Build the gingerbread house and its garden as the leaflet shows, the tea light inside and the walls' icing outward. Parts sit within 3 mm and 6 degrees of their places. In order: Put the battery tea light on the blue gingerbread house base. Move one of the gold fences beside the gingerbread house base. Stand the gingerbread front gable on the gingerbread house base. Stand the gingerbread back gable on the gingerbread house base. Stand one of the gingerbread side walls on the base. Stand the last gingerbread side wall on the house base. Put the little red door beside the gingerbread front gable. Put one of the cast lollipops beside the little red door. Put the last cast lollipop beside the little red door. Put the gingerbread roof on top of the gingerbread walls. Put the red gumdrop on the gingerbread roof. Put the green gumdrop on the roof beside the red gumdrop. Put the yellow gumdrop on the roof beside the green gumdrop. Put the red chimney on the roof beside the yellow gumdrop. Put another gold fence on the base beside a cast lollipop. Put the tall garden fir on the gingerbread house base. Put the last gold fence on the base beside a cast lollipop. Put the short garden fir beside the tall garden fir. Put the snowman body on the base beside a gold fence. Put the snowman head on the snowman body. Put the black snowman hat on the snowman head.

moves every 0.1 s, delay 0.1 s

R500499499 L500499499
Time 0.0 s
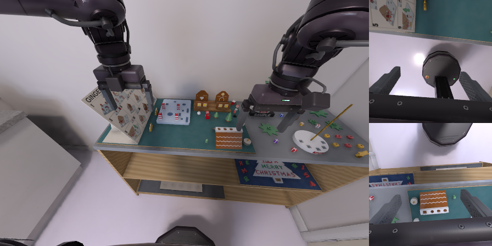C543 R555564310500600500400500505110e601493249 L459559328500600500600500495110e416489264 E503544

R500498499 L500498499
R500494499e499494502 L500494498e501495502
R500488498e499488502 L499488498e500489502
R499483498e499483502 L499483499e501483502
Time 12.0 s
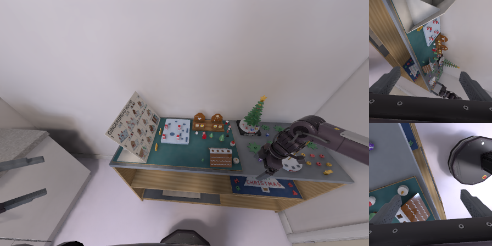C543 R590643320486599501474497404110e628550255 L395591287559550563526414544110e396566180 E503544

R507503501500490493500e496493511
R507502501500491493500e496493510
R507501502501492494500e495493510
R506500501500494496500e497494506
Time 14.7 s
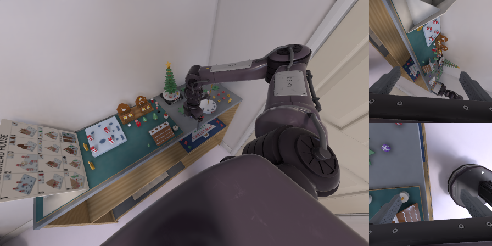C551 R512641362500600500560500420110e574542336 L382587207504550586491414550110e452564125 E462552

hold
hold
R494503502501498500500
R487508505501496500460
R477514509500493500460
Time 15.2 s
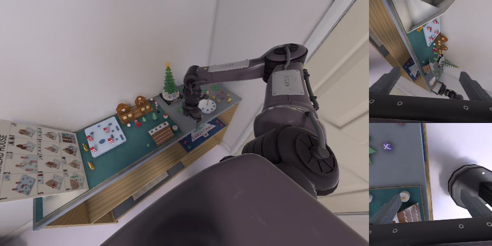C551 R508643364500600500562500422110e570542338 L382587206503550587491414550110e452564125 E462552

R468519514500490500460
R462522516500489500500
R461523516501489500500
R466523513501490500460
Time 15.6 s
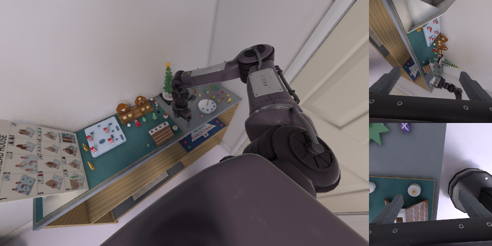C551 R493652370501600500574499433089e551546342 L382587206503550586490414550110e453564125 E462552

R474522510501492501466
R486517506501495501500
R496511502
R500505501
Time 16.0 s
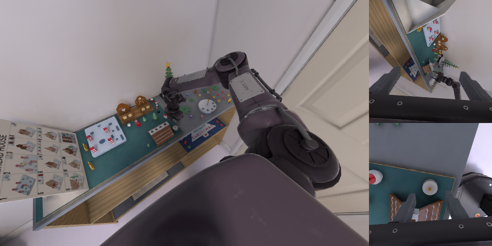C551 R485660373500600500579500439055e540551343 L382587206503550587490414550110e453563125 E462552

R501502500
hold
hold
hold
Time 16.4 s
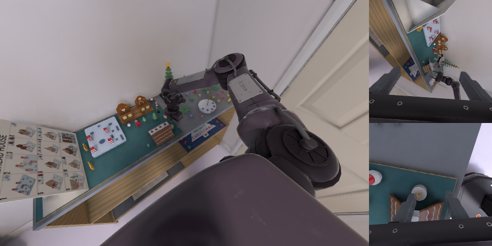C551 R485661373500600501579500439055e540551343 L382587206503550587490414550110e453563125 E462552

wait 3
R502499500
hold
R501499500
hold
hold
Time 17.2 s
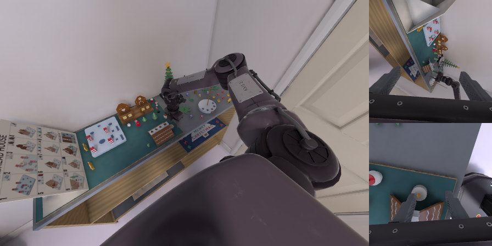C551 R485661374500600501579500439055e540551343 L382587206503550587490414550110e453563125 E462552

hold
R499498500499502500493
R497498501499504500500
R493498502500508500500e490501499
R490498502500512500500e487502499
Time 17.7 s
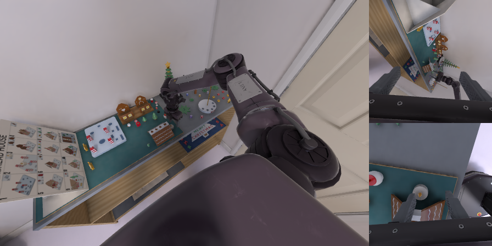C551 R483660374500600500576499435052e538551343 L382587206503550587490414550110e453563125 E462552

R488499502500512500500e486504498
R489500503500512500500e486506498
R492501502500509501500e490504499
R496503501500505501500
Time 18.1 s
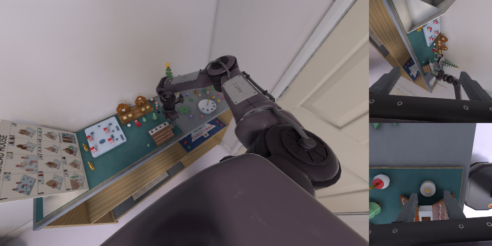C551 R479661375501600500565499424048e534553342 L382587206503550587490414550110e453564125 E462552

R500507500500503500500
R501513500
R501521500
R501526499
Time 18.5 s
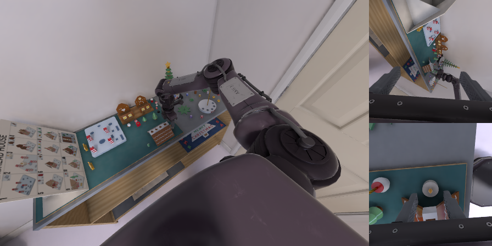C551 R477664376500600499560499420048e531555342 L382587206503550587490414550110e453563125 E462552

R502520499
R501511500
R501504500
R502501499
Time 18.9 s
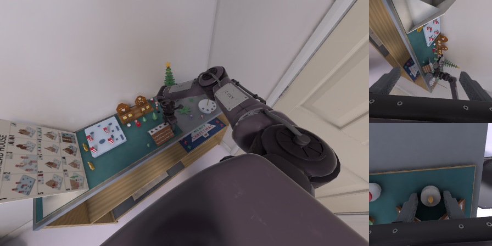C551 R477673376500600499560499420048e528561340 L382587206503550587490414550110e453563125 E462552

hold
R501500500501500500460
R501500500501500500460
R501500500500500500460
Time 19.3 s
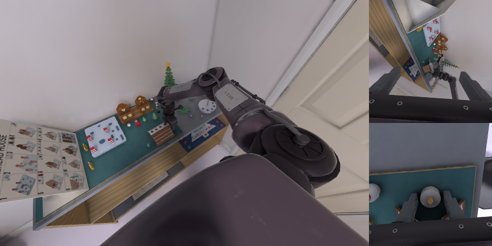C551 R477673376500600500560500420048e528561340 L382587206503550587490414550110e453563125 E462552

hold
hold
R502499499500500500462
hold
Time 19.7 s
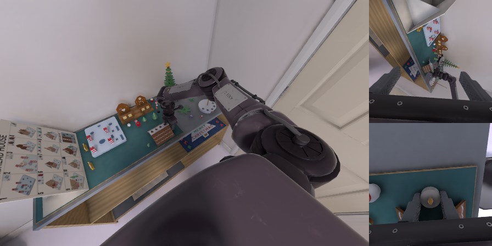C551 R477673376500600500560500420035e528561340 L382587206503550587490414550110e453563125 E462552

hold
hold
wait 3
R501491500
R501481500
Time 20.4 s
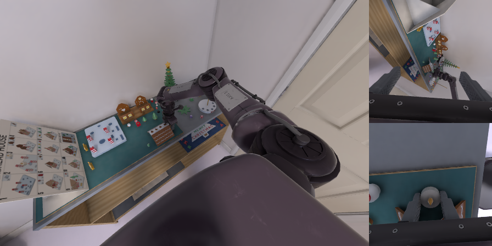C551 R477673375501600500560500420034e528561340 L382587206503550587490414550110e453563125 E462552

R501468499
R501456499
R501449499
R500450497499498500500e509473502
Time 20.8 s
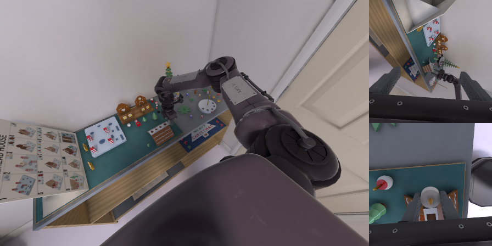C551 R477654376500600500560500420034e535550343 L382587206503550587490414550110e453563125 E462552

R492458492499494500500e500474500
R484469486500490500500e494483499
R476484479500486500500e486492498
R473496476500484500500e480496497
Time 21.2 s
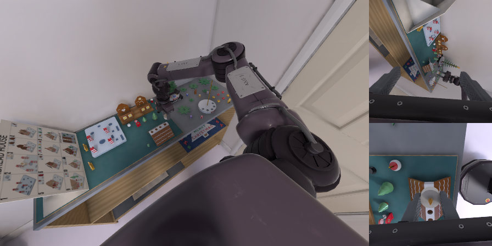C551 R470641370500600500571500430034e533543342 L382587206503550587490414550110e453564125 E462552

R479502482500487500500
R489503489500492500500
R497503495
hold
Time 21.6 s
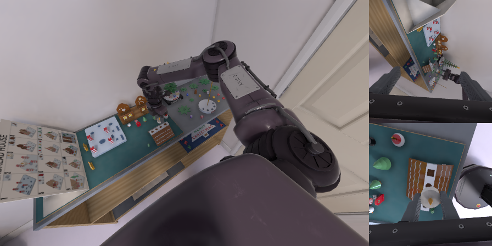C551 R464642364500600500580500440034e528543341 L382587206504550587490414550110e453564125 E462552

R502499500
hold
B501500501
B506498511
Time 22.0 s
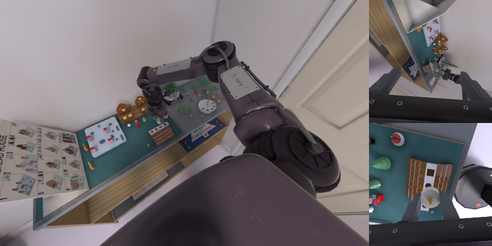C551 R464642364500600500580500440034e528543341 L382587206503550587490414550110e453564125 E462552

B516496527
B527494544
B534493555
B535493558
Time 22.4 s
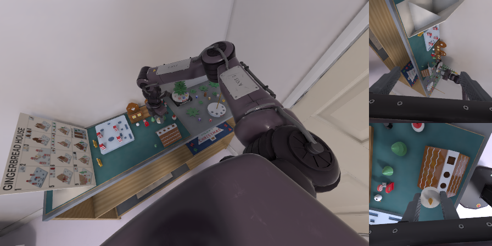C551 R463641365500600500580500440034e527543342 L382587207503550587491414550110e452564126 E462552

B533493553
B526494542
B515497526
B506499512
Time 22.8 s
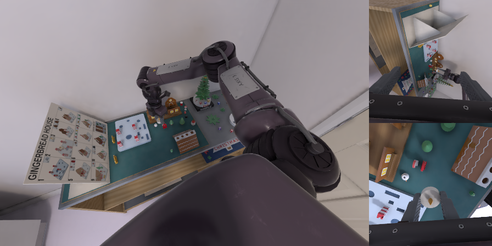C552 R464642363500600500580499440034e530542339 L383587205504550586490414550110e455563123 E462552

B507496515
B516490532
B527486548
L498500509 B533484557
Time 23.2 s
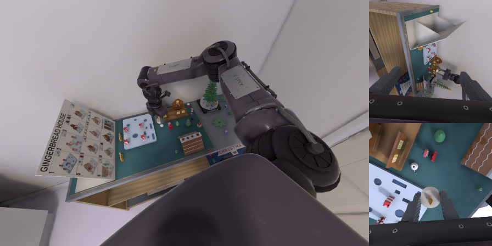C551 R463641366500600501580501440034e527543344 L382587207503550587491414550110e452564128 E462552

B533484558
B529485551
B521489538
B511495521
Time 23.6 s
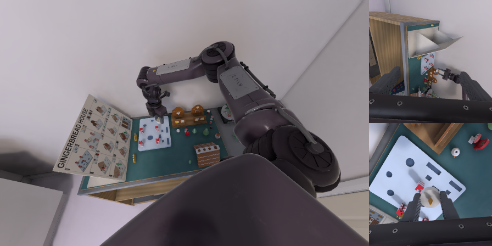C552 R464642363500600499580499440034e529542339 L383587205504550586490414551110e454563123 E462552

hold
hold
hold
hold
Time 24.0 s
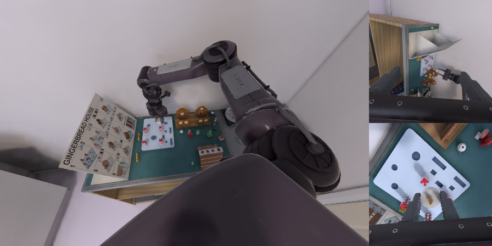C551 R464641365500600500580500440034e528543342 L382587206503550587490414550110e453564126 E462552

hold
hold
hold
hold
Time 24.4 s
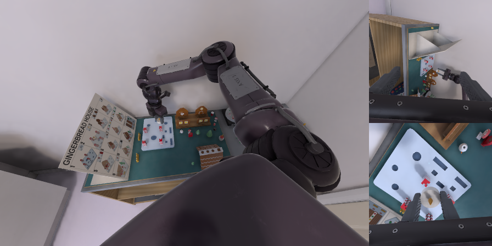C551 R464642364500600500580500440034e528543341 L382587206504550586490414550110e453563125 E462552

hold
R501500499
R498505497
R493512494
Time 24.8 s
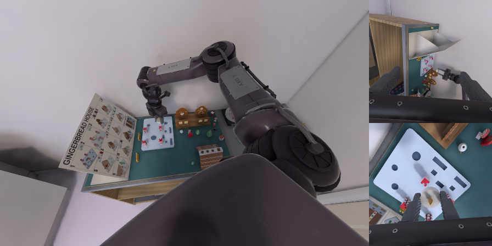C551 R463643364500600500580500440034e527543341 L382587206503550587490414550110e453564125 E462552

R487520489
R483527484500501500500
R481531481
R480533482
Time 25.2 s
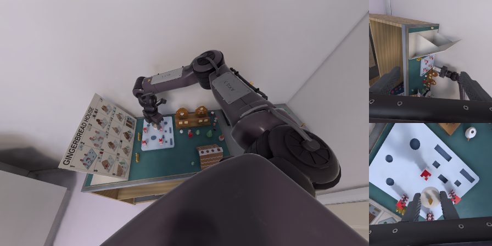C551 R456654357501600500579499439034e519550339 L382587206503550587490414550110e453564125 E462552

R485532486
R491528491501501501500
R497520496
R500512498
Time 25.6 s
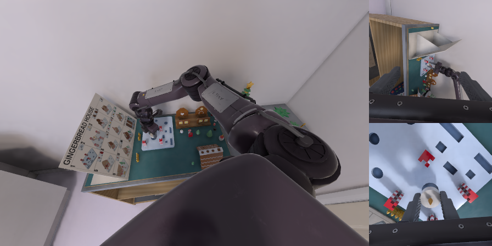C551 R451666353500600500579500439034e513557336 L383587206503550587490414550110e454564125 E462552

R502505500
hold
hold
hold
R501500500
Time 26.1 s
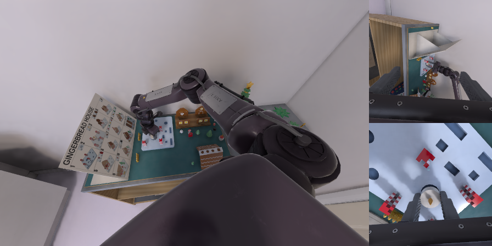C551 R451668353500600500579500439034e512560336 L382587206503550587490414550110e453564125 E462552

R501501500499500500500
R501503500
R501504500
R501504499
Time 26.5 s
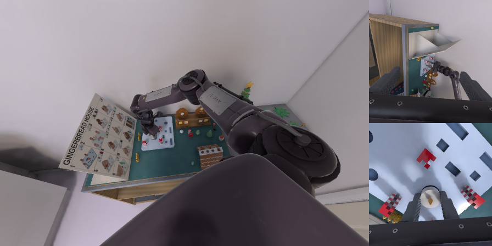C551 R450670353500600499579500439034e511561335 L382587206503550587490414550110e453564125 E462552

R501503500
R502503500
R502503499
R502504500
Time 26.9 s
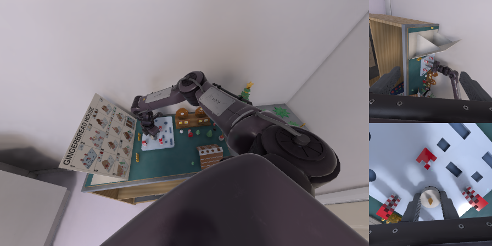C551 R450671353500600500579500439034e511562335 L382587206503550587490414550110e453564125 E462552

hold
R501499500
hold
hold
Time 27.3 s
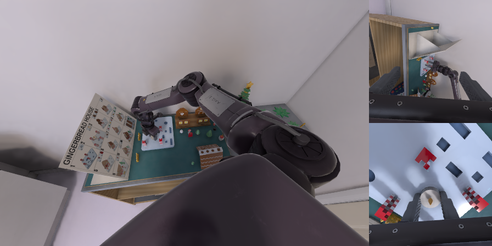C551 R450671353500600500579500439034e511562335 L382587206503550587490414550110e453564125 E462552

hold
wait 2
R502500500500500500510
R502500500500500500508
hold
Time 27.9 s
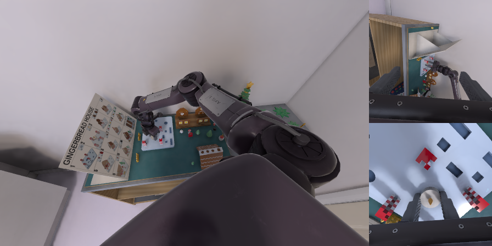C551 R451671353500600499579499439040e511562335 L382587206503550587490414550110e453564125 E462552

hold
R501496500
R501487500
R505478501501497500500
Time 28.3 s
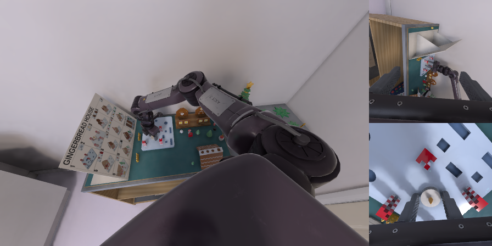C551 R451669353500600500579500439042e512560335 L382587206504550587490414550110e453564125 E462552

R514470505501490500500
R525468510500483500475
R535472515500475500500
R542477517500470500500
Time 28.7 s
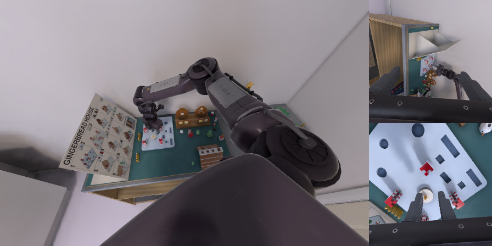C551 R460656358500600501592500461017e523550341 L383587206504550587490414550110e454564125 E462552

R543479518499469500500
R538482516499472500500e530478504
R528486511500479500500e519484501
R518491506500486500500e512494500
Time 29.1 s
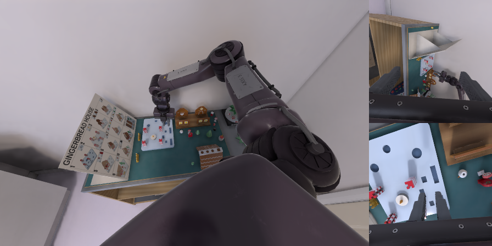C551 R475649364499600500600501501017e536541342 L382587206503550587491414550110e453564125 E462552

R509496503e505500500
Re500501500
hold
hold
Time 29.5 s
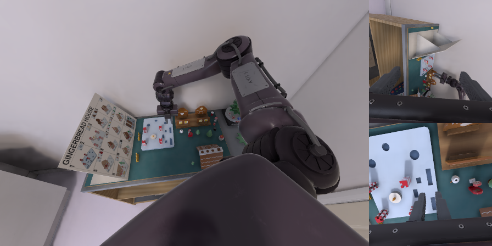C551 R478647365500600500600500506017e539540342 L382586206503550587490414550110e453563125 E462552

B501501503
B504503515
B509507532
B514511547
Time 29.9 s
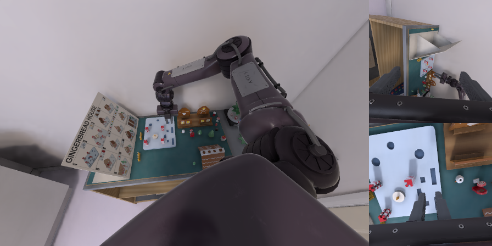C551 R477647366499600500600501506017e537540343 L382586206503550586491414550110e451563125 E462552

R497500499 B516514556
B516514558
B515513552
B511509539
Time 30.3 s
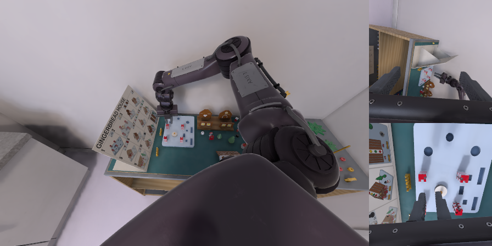C551 R478647365500600500600500506017e540540342 L382587206504550586490414550110e454563125 E462552

B506505522
hold
hold
hold
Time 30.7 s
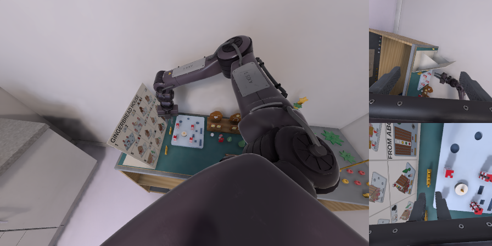C551 R478647365500600500600500506017e540540343 L383586206503550587490414550110e454564125 E462552

hold
hold
hold
hold
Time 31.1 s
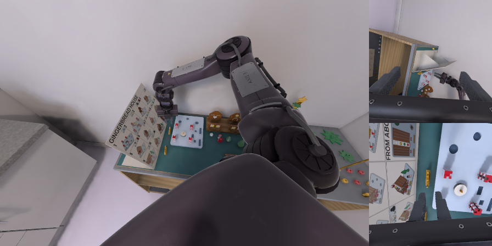C551 R478647365500600500600500506017e539540342 L382586206504550587490414550110e453563125 E462552

hold
hold
hold
R500507501500502500500
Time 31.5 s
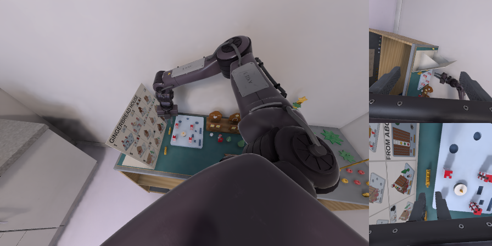C551 R478647365499600500600501506017e539540342 L382586206503550587490414550110e453563125 E462552

R499517502500505500500
R498528503500508500500
R498535504500509500500
R499530503500507500500
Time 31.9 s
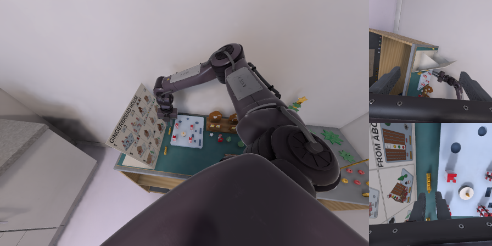C551 R477658367500600500600500496017e534548343 L382586206503550587490414550110e453563125 E462552

R500519501500505500500
R500509500
hold
hold
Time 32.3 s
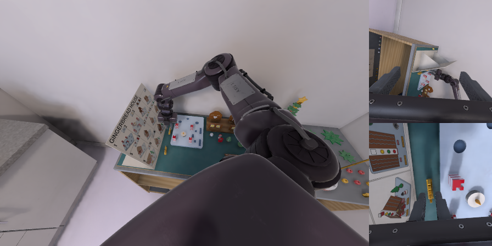C551 R476664367500600500600500491017e532551342 L382586206503550587490414550110e453563125 E462552

hold
R501493500500500500540
R502487500500501500540
R502483499500505501540
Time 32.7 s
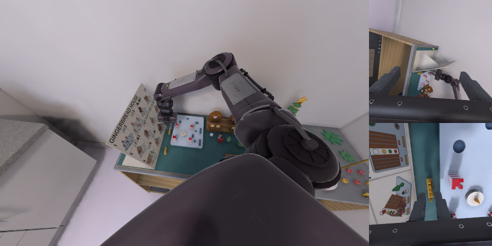C551 R476662367500600500600500491017e532551342 L382586206503550587490414550110e453563125 E462552

R501482500501511500540
R501487500500520500537
R501495500500527500500e501503501
R502499500500531500500e500503501
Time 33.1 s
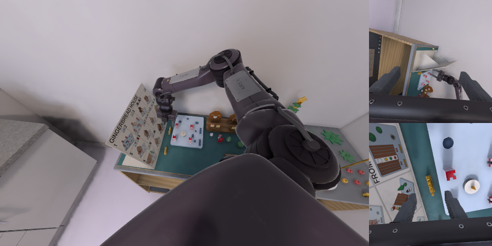C551 R476656368500600500593500463060e535549343 L382586206503550587490414550110e453563125 E462552

R501499499500532500500
R501500499500532500500
R501500499500532500500
R502499499500532500500
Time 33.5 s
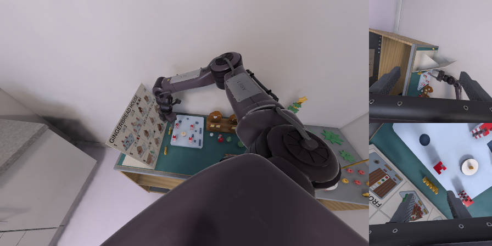C551 R476656367500600500564500423060e537551343 L382586206503550587490414550110e453563125 E462552

R502499500500532500500
R501500500500532500500
R501500500500532500500
R501500499500529501500
